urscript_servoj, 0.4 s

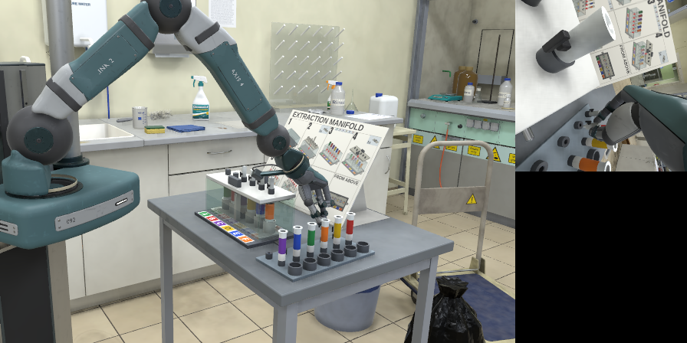R joints -47 39 106 -8 -37, 483 437 70, 39 -11 -91, 26 97 0, 1, tips 15 33 124, 17 55 126, 6 44 72. Torso joints 670. Base. Camera 827 -632 464, -43 87 -25, 89 45 3
servoj([-0.8139, 0.6734, 1.8573, -0.1422, -0.6381])
rq_move(252)
set_thumb([0.015, 0.033, 0.124])
set_index([0.017, 0.055, 0.126])
set_middle([0.006, 0.044, 0.072])
set_torso([0.670])
set_base([0.000, 0.000, 0.0000])

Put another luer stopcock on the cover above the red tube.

servoj([-0.8874, 0.5006, 1.9065, -0.0209, -0.6372])
rq_move(255)
set_thumb([0.016, 0.039, 0.123])
set_index([0.017, 0.048, 0.124])
set_middle([0.006, 0.044, 0.067])
set_base([0.000, 0.000, 0.0003])
